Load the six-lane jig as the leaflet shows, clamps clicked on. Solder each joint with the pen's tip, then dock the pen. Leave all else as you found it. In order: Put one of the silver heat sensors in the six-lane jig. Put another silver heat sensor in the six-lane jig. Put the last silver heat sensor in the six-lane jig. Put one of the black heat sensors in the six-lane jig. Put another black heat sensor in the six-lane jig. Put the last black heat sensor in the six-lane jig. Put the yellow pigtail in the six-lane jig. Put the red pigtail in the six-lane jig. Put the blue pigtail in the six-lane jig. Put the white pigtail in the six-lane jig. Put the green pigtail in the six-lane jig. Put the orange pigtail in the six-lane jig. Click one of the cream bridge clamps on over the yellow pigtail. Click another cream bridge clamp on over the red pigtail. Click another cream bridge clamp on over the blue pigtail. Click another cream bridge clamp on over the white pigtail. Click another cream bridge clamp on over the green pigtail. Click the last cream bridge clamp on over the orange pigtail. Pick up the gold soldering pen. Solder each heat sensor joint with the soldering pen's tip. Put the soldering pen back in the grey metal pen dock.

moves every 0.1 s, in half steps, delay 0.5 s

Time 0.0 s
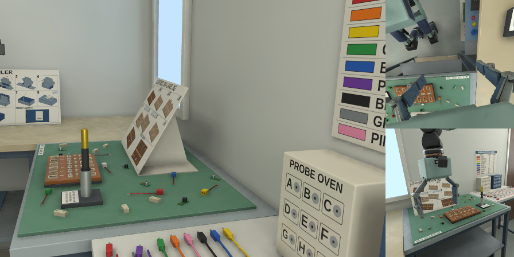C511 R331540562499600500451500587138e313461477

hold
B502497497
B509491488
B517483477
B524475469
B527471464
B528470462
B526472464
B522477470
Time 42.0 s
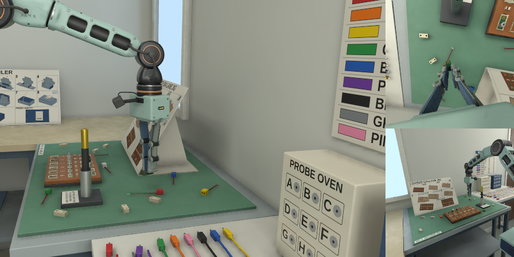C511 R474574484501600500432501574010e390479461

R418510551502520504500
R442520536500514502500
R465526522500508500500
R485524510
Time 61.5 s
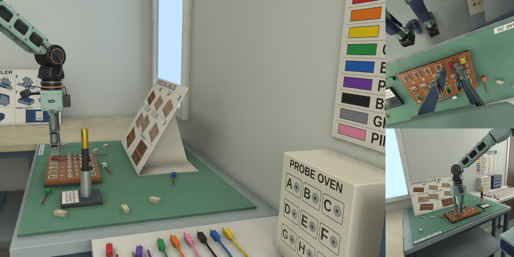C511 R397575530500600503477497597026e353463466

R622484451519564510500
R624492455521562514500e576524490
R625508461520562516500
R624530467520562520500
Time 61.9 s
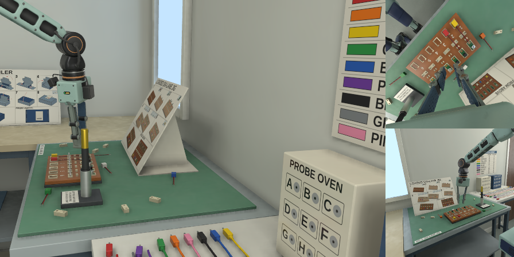C511 R421567520502599514524485596026e354463462

R620546485520562522500
R618554503519560524500
R612544526517558526500
R601522549517554526500
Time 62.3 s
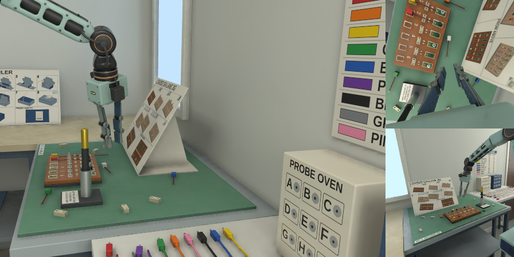C511 R448564510503596527567478571026e367466461

R573516552514540520500
R538532534507522511500
R516532520504510504500
R505516509
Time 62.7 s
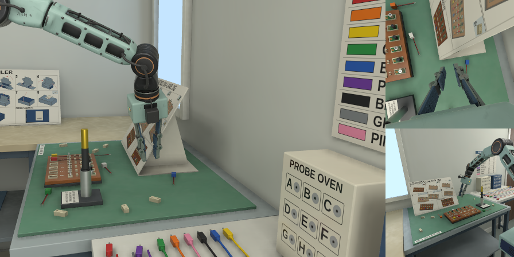C511 R475573508499592540595488530026e391480461

hold
hold
hold
R500510502
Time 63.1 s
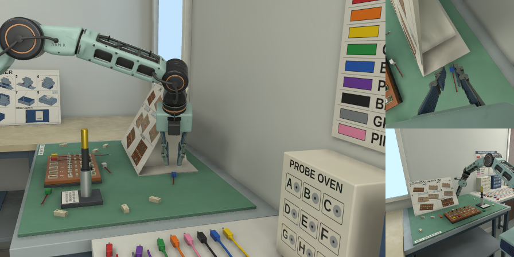C511 R488578516497588546600500506026e406497465

R500522502
R500528502
R500524502
R500512500500502498500
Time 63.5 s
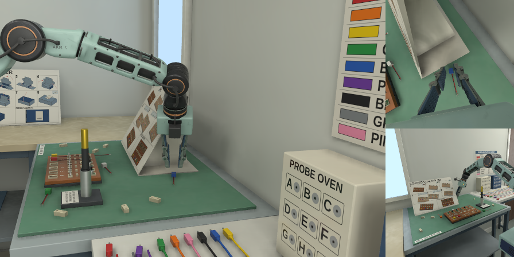C511 R489580517498588547600500504026e407498465

hold
R500498500
hold
R500500500500500500481
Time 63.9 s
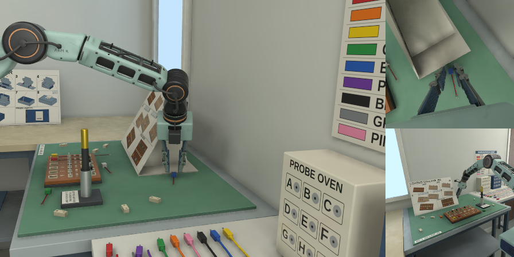C511 R489585518498588547600501504026e408499465

R500500500
hold
hold
hold
hold
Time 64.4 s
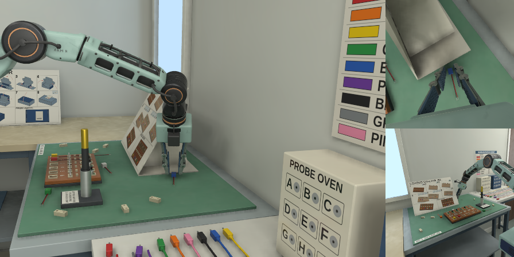C511 R489585518499588547600500503026e407499465

R500496500500498500500
R496470498498490498500
R485444490494480495500
R451446470489462493500
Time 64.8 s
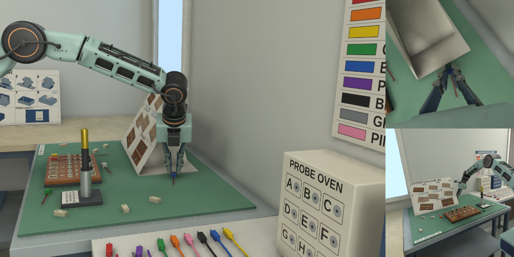C511 R489585518499588547600500503013e407499465

R418466455485444490500
R396484458485436490500
R386494471485432494500
R380500491486432498500
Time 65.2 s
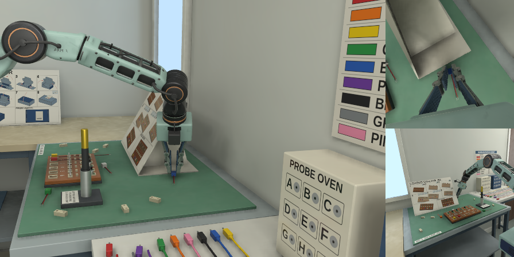C511 R488583518498588547600499506012e407498465

R381500507488432501500
R379496519490430503500
R378496527491430505500
R380496533493430509500
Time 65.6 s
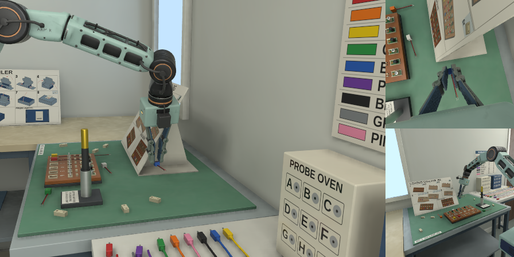C511 R476575511491592538593493537012e398487463

R379496535494430513500e476488513
R381496535498432516500
R384496533500434518500
R392500532500440520500
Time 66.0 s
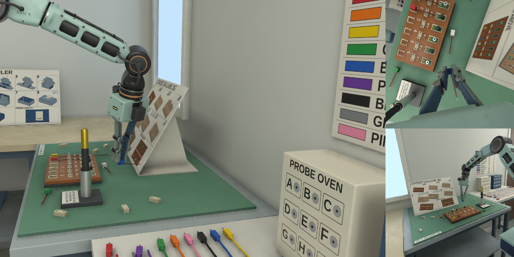C511 R450574509479595522562496578012e386477465

R404506528502448520500
R432516519502464514500
R458522512501484508500
R479522508502494504500
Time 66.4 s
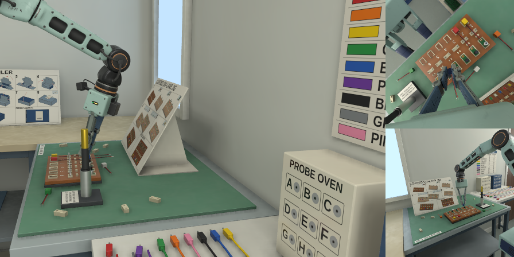C511 R420573517465594501508502600012e379474468

R494518503
R500510500
hold
hold
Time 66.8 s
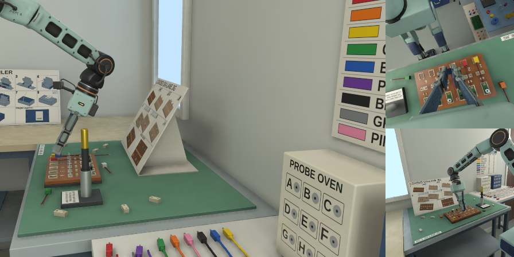C511 R400574522456589486470500595012e378474473

R500502500
R500506500498502500500
R500508500
R500506500
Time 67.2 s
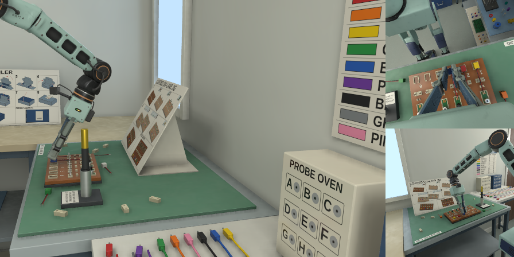C511 R397578523455588486467499595012e379475474

R500506500
R500506500
hold
R500502500
hold
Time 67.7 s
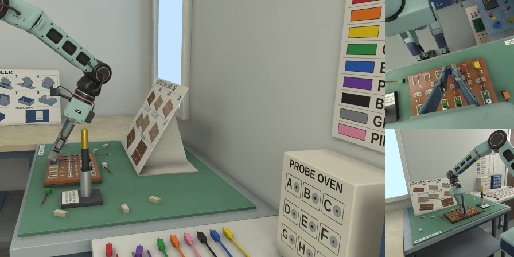C511 R397579523455588485468500595012e379475474

hold
R500500500500500500515
hold
hold
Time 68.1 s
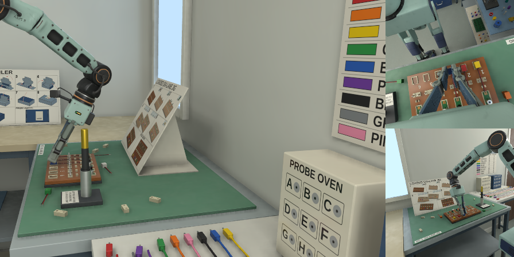C511 R397580523455588485468500595012e380475474

hold
R502496500502500498500
R512478503503498494500
R527462509505496489500
R556466524511492477500
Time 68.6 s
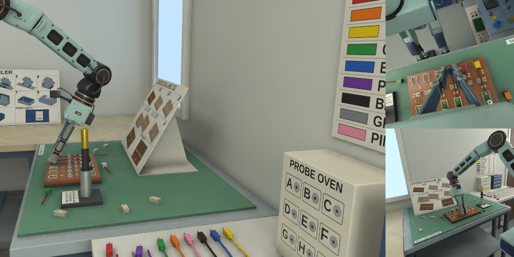C511 R397581523455588485468500595023e380475474

R585482533513488469500
R598492539516486464500
R598500539516486464500
R589508536514488465500
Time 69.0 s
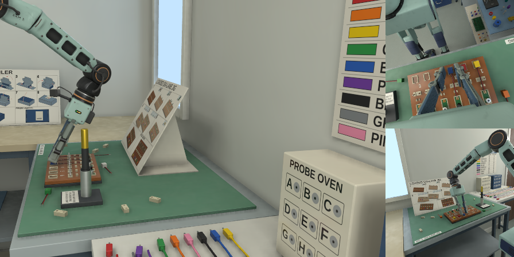C511 R398579523457589486468499595028e379475474

R573522530511490471500
R546532519506494481500
R523536509503498490500
R508526503
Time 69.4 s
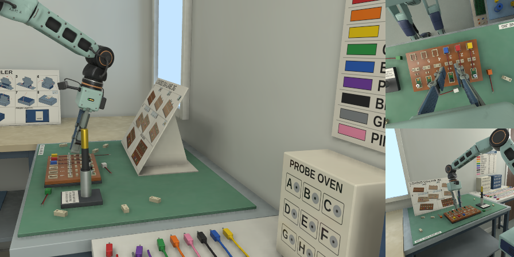C511 R415574530477597493460497592028e377473474

hold
R498500500500498498500
hold
R500502502
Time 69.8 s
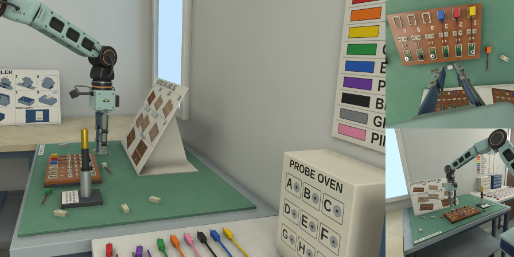C511 R430578536497600500453499588028e378475475

R500512502
R500522500
R500526500
R500522500
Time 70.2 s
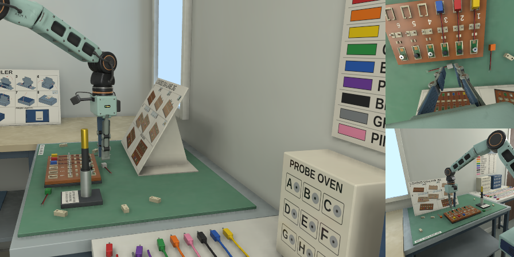C511 R431581536499600500452500588028e379475476

R500514500
hold
hold
hold
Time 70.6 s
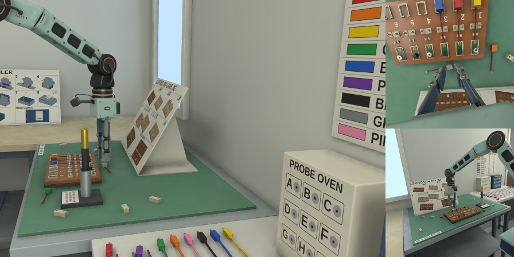C511 R431583537500600500452500588028e379476477

R500500500500500500481
hold
hold
hold
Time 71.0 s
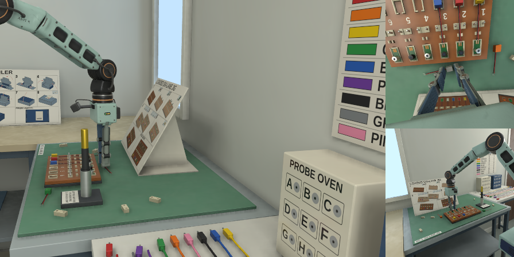C511 R431586537500600500452500588028e380477477

hold
hold
R498484498500494500500
R496458498500480500500
R483442488500460500500
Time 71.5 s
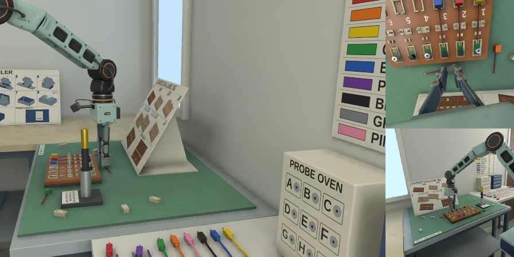C511 R431586537500600500452500588017e380477477

R463446472500438500500
R446462460500424500500
R437480453498420500500
R433494450498420502500
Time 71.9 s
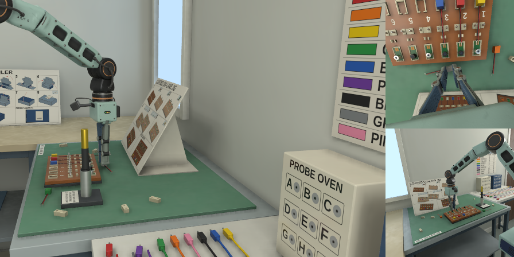C511 R431584536500600500449500586016e380476477

R431498452498420502500
R431502450498420502500
R433506450498420502500
R444514458498434502500
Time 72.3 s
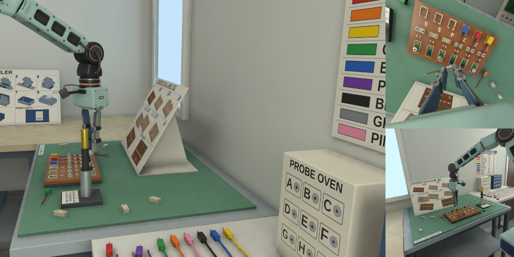C511 R422574530501600501414500551016e371470469

R461520472498462502500
R477524485500484502500
R492520495
R498514498
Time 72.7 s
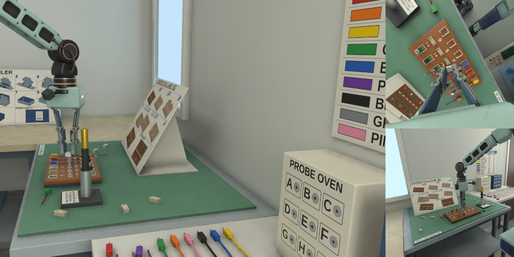C511 R409573520501600501400501501016e357463461

R500506500
hold
hold
hold
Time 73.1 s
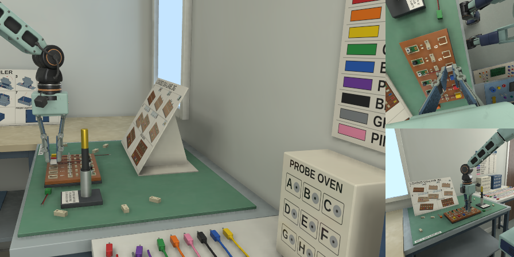C511 R400578513500600500405500468016e349461458

R500502500
R500506500
R500506500
R502506500
R500506500
R500506500
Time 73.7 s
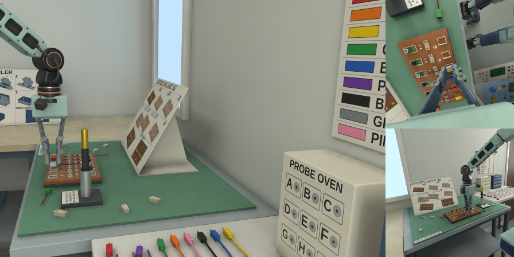C511 R400579513500600500405500468016e350461459

R500504500
hold
hold
R500500500500500500510
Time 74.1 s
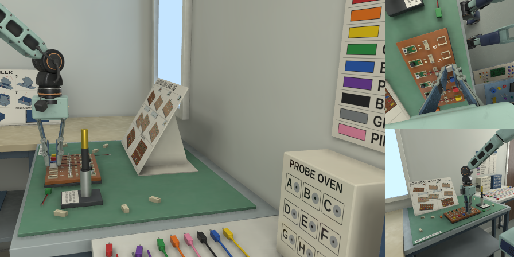C511 R400581513500600500405500468016e351462459

R500500500500500500509
hold
hold
R500496498
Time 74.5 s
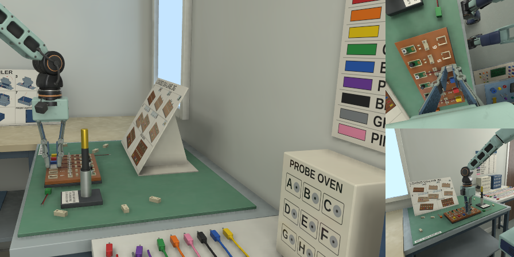C511 R400581513500600500405500468016e352462459

R501476490
R505458476500504500500
R514462443500508500500
R524478412500512500500
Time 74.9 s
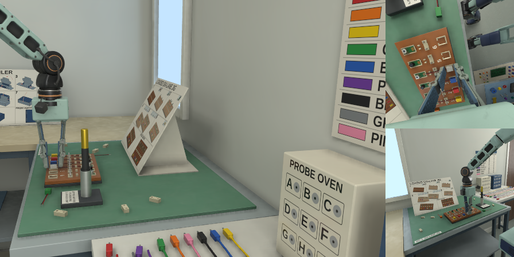C511 R400581513500600500405500468026e352462459

R528490394500514500500
R526500394498514500500
R524512406498512500500
R521524422498510500500
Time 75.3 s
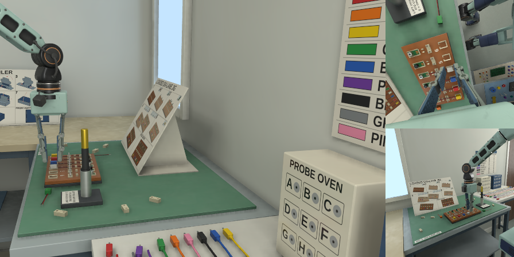C511 R400577510500600500405500469026e347461458

R512534449
R507536477498502500500
R503522492
hold
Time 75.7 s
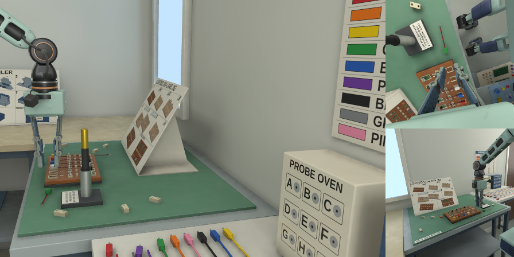C511 R407574487500600501402500480026e338460455

hold
hold
R500512502
R500522502
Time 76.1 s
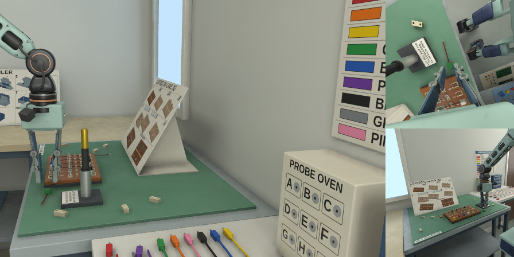C511 R410581478500600501401500483026e341460454

R500526502
R500522500
R498514500
R500504500
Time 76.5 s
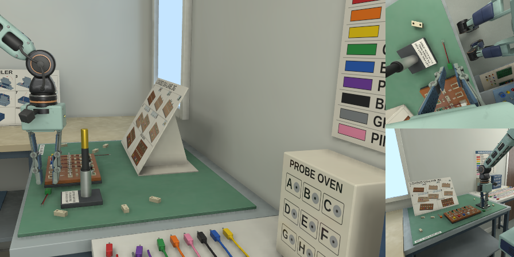C511 R410581478500600500401500483026e342460454

hold
hold
hold
R500500500500500500480
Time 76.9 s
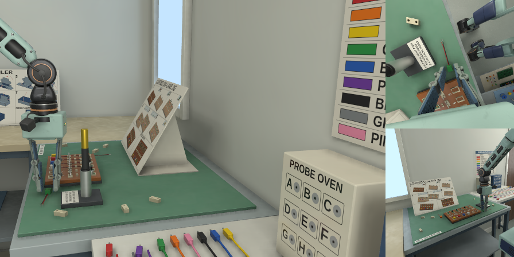C511 R410586478500600500401500483026e346461454

hold
hold
hold
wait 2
R500496500500498500500
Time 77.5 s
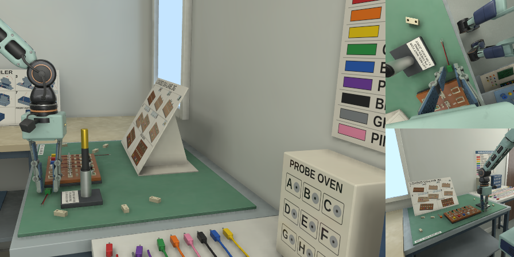C511 R410586478500600500401500483024e346461454

R500478500500488500500
R500458502500474500500
R497452510500450500500
R496458520500428502500
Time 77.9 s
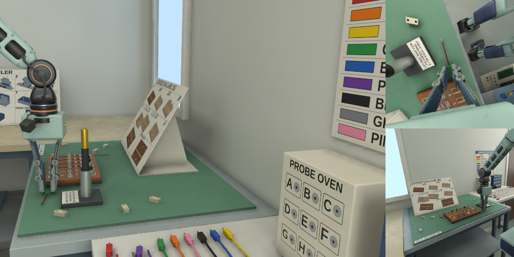C511 R410586478500600500401500483012e346461454

R493468531500420502500
R490478539500420500500
R489488545500420500500
R489494547500420500500
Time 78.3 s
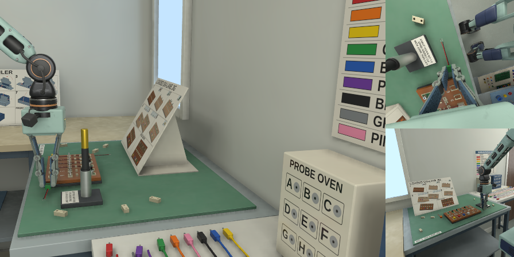C511 R410582478500600500404500473012e342460454

R491498547502420500500
R491500547502420500500
R489504547500420500500
R489508545500422500500
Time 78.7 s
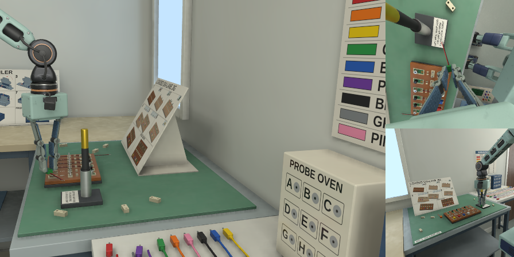C511 R408574484500600500434500425012e338460455

R492516537502446500500
R493524529502470500500
R496524516
R500516504
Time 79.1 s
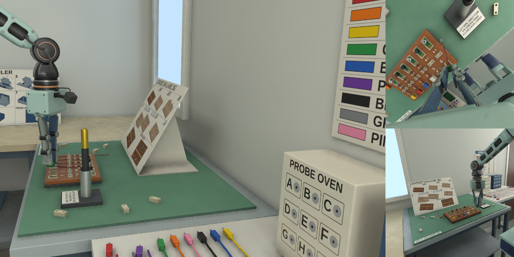C511 R405573495500600500489500401012e340460455

R500508500
hold
hold
hold
